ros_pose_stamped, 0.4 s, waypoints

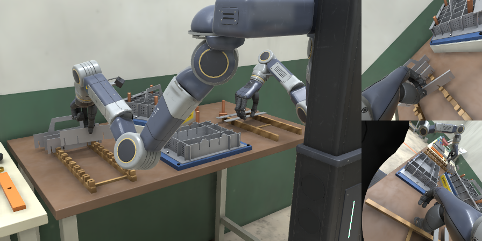R 456 -273 76, -1 0 -100, 1 100 0, 32, tips 15 23 125, 23 70 125, 6 70 125, -10 40 67, -22 39 60. L 565 341 103, 0 0 -100, -98 20 0, 0, tips 15 -42 124, 25 -54 125, 6 -54 125, -10 -41 61, -19 -34 61. Base. Camera -590 766 505, 79 -54 -30, -56 -83 0
right_pose: {position: {x: 0.4565, y: -0.2726, z: 0.0763}, orientation: {x: -0.003, y: -1.000, z: 0.001, w: 0.003}}
right_gripper: {position: 0.0321}
right_thumb: {thumb_x: 0.0152, thumb_y: 0.0233, thumb_z: 0.1246}
right_index: {index_x: 0.0234, index_y: 0.0704, index_z: 0.1251}
right_middle: {middle_x: 0.0064, middle_y: 0.0702, middle_z: 0.1248}
right_ring: {ring_x: -0.0098, ring_y: 0.0400, ring_z: 0.0665}
right_little: {little_x: -0.0216, little_y: 0.0392, little_z: 0.0599}
left_pose: {position: {x: 0.5648, y: 0.3412, z: 0.1025}, orientation: {x: -0.632, y: 0.775, z: 0.000, w: 0.002}}
left_gripper: {position: 0.0000}
left_thumb: {thumb_x: 0.0150, thumb_y: -0.0423, thumb_z: 0.1238}
left_index: {index_x: 0.0250, index_y: -0.0535, index_z: 0.1248}
left_middle: {middle_x: 0.0055, middle_y: -0.0540, middle_z: 0.1247}
left_ring: {ring_x: -0.0097, ring_y: -0.0405, ring_z: 0.0606}
left_little: {little_x: -0.0185, little_y: -0.0343, little_z: 0.0614}
base: {forward: 0.0000, left: 0.0000, turn_left: 0.000}

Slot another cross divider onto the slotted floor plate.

right_pose: {position: {x: 0.4568, y: -0.2727, z: 0.0761}, orientation: {x: -0.003, y: -1.000, z: 0.001, w: 0.003}}
right_gripper: {position: 0.0323}
right_thumb: {thumb_x: 0.0153, thumb_y: 0.0230, thumb_z: 0.1238}
right_index: {index_x: 0.0234, index_y: 0.0706, index_z: 0.1251}
right_middle: {middle_x: 0.0064, middle_y: 0.0704, middle_z: 0.1248}
right_ring: {ring_x: -0.0106, ring_y: 0.0400, ring_z: 0.0660}
right_little: {little_x: -0.0214, little_y: 0.0392, little_z: 0.0600}
left_pose: {position: {x: 0.4734, y: 0.2682, z: 0.1293}, orientation: {x: -0.421, y: 0.907, z: -0.001, w: -0.002}}
left_thumb: {thumb_x: 0.0210, thumb_y: -0.0794, thumb_z: 0.1012}
left_index: {index_x: 0.0188, index_y: -0.0348, index_z: 0.1150}
left_middle: {middle_x: 0.0043, middle_y: -0.0355, middle_z: 0.1132}
left_ring: {ring_x: -0.0100, ring_y: -0.0406, ring_z: 0.0604}
left_little: {little_x: -0.0176, little_y: -0.0350, little_z: 0.0608}
base: {forward: -0.0002, left: 0.0000, turn_left: 0.000}
